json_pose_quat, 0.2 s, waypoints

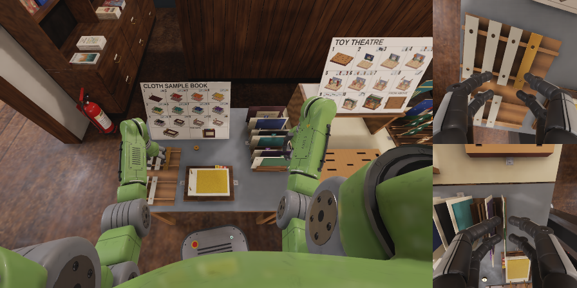R 384 -375 973, -6 1 -100, -98 17 6, 12, tips 18 -14 147, 18 14 146, -18 14 147, -18 -14 147. L 504 211 866, -1 -1 -100, 4 -100 1, 53, tips 18 40 147, 18 -29 147, -18 -28 147, -18 30 147. Base. Head -10 60. Camera 99 -12 1647, 49 -9 -87, -17 -98 0
{"right": {"position": [0.384, -0.375, 0.973], "rotation": [0.020, 0.645, -0.764, -0.022], "gripper": 0.012, "thumb": [0.018, -0.014, 0.147], "index": [0.018, 0.014, 0.146], "middle": [-0.018, 0.014, 0.147], "ring": [-0.018, -0.014, 0.147]}, "left": {"position": [0.504, 0.211, 0.866], "rotation": [0.003, 1.000, 0.019, -0.004], "gripper": 0.053, "thumb": [0.018, 0.040, 0.147], "index": [0.018, -0.029, 0.147], "middle": [-0.018, -0.028, 0.147], "ring": [-0.018, 0.030, 0.147]}, "base": [0.000, 0.000, 0.000], "head": [-0.175, 1.046]}

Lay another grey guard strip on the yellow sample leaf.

{"right": {"position": [0.383, -0.375, 0.973], "index": [0.018, 0.013, 0.146]}, "left": {"position": [0.534, 0.259, 0.852], "rotation": [-0.001, 0.999, -0.049, 0.000], "gripper": 0.037, "thumb": [0.018, 0.028, 0.147], "index": [0.018, -0.024, 0.147], "middle": [-0.018, -0.024, 0.147], "ring": [-0.018, 0.025, 0.147]}}
